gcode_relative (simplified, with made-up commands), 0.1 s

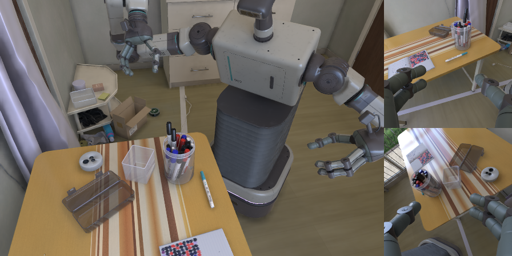R 561 -253 985, 54 44 -72, 33 -90 -29, 74, tips 0 -51 146, 12 40 142, -12 40 142. L 576 311 942, 40 -77 -50, -92 -35 -19, 74, tips 0 51 146, 12 -40 142, -12 -40 142. Camera 1119 280 1412, -64 -39 -66, -54 84 3

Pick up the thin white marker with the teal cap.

T1 G91 G1 X8.1 Y15.4 Z0.7 A-1.9 B1.4 C1.3 S56.1
T1 M100 (thumb) 0.0 2.6 -3.0
T1 M100 (index) 0.0 -3.6 -1.6
T1 M100 (middle) 0.0 -3.6 -1.6
T2 G91 G1 X0.0 Y0.0 Z0.0 A0.0 B0.0 C0.0 S56.3
T2 M100 (thumb) 0.0 -3.0 -2.6
T2 M100 (index) 0.0 3.7 -1.6
T2 M100 (middle) 0.0 3.7 -1.6
